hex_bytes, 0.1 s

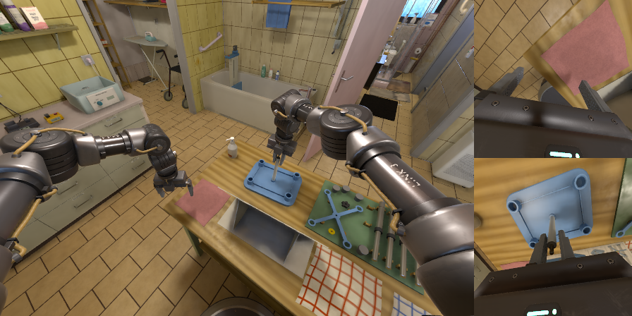R 186 572 556, 0 100 0, 83 0 -55, 22. L -252 627 419, 0 100 0, 100 0 5, 110. Base. Camera 734, 0 71 71, 100 0 0

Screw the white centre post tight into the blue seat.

7FE7F97FA801800701CF8800800800800800800000800800800
